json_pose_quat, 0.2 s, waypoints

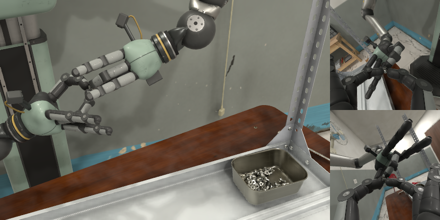R 410 81 985, 27 86 43, 94 -14 -32, 3, tips 0 -12 129, 23 96 135, 0 8 130, -23 96 135. L 411 83 988, -28 -86 -42, -74 48 -47, 6, tips 0 13 129, 23 -102 129, 0 -10 131, -23 -103 129. Camera 990 -105 1313, -72 44 -54, 53 85 0
{"right": {"position": [0.410, 0.081, 0.985], "rotation": [0.613, -0.480, -0.234, -0.582], "gripper": 0.003, "thumb": [0.000, -0.012, 0.129], "index": [0.023, 0.096, 0.135], "middle": [0.000, 0.008, 0.130], "ring": [-0.023, 0.096, 0.135]}, "left": {"position": [0.411, 0.083, 0.988], "rotation": [0.332, 0.291, -0.792, 0.421], "gripper": 0.006, "thumb": [0.000, 0.013, 0.129], "index": [0.023, -0.102, 0.129], "middle": [0.000, -0.010, 0.131], "ring": [-0.023, -0.103, 0.129]}}

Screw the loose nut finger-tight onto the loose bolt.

{"right": {"gripper": 0.000, "thumb": [0.000, -0.011, 0.128], "middle": [0.000, 0.007, 0.129]}, "left": {"position": [0.411, 0.082, 0.988], "gripper": 0.003, "thumb": [0.000, 0.015, 0.129], "middle": [0.000, -0.007, 0.130], "ring": [-0.023, -0.102, 0.130]}}
